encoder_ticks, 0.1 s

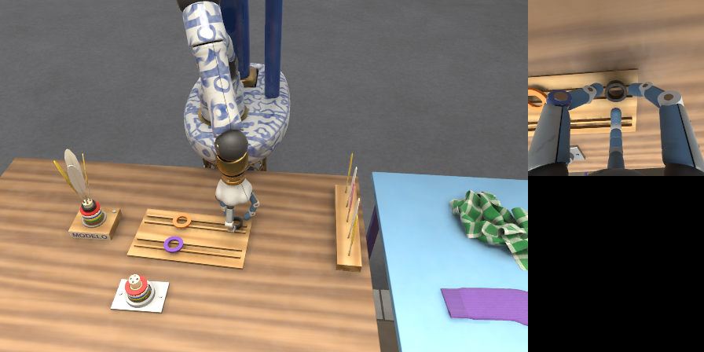R joints 2 31 18 121 -18 31 -24, 441 85 44, 0 0 -100, 61 79 0, 42, tips 0 -30 147, 25 15 146, -25 15 146. Torso joints 572. Base. Camera 1155 207 885, -72 -5 -69, -7 100 1
2075,2395,2249,3422,1845,2400,1776,42,0,-30,147,25,15,146,-25,15,146,572,0,0,2048

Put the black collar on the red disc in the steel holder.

2068,2410,2239,3425,1836,2380,1784,43,0,-30,146,25,15,146,-26,15,146,572,0,0,2048
